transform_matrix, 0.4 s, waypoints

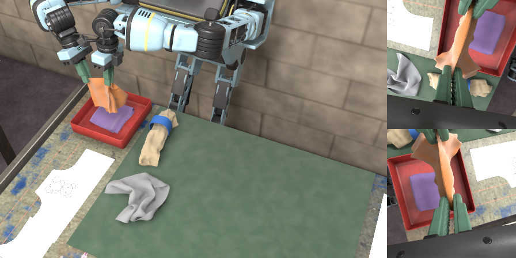R 515 -163 1069, 19 39 -90, 98 -2 20, 8. L 516 -71 1091, 20 -3 -98, -98 0 -20, 4. Base. Camera 1406 713 2158, -58 -31 -75, -44 90 -3
right matrix: -0.060 0.980 0.187 0.515 0.920 -0.019 0.391 -0.163 0.387 0.196 -0.901 1.069; gripper: 0.008
left matrix: -0.007 -0.980 0.198 0.516 -1.000 0.002 -0.025 -0.071 0.025 -0.198 -0.980 1.091; gripper: 0.004
base: 0.000 0.000 0.000

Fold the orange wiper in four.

right matrix: -0.067 0.987 0.147 0.516 0.849 -0.021 0.529 -0.154 0.525 0.160 -0.836 1.062; gripper: 0.004
left matrix: 0.001 -0.987 0.160 0.517 -0.999 0.007 0.051 -0.068 -0.051 -0.159 -0.986 1.098; gripper: 0.000
